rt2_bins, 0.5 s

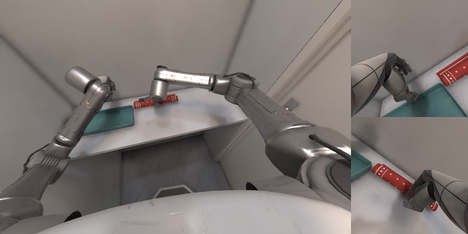R 651 36 56, 5 1 -100, 99 11 5, 5, tips 16 35 135, 17 65 135, 7 47 80, -11 44 71. L 669 270 153, 14 1 -99, -99 -10 -14, 61, tips 12 -12 134, 25 -89 136, 7 -90 135, -11 -90 131. Camera 129 -9 599, 59 -8 -80, -14 -99 0

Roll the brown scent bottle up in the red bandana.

0 175 133 126 128 128 128 244 128 128 128 128 128 128 128 128 128 128 128 128 128 128 128 128 128 128 104 128 128 128 128 128 128 128 128 128 128 128 128
